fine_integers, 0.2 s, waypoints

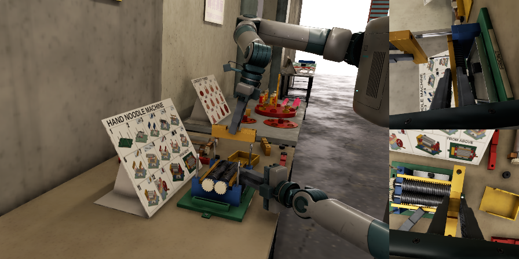R 509 -66 199, 21 -6 -98, -26 -97 0, 22. L 477 41 83, 64 -76 -7, -8 3 -100, 11. Base. Camera 540 984 483, 10 -96 -27, -99 -11 5
50909,-6572,19888,30676,-4022,3420,2189,47726,4072,8271,-7393,18867,-17821,1146,0,0,0

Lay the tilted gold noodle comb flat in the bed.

50860,-6558,20221,30670,-4023,3455,47,47671,4108,7783,-7384,18846,-17840,44,2,0,-3
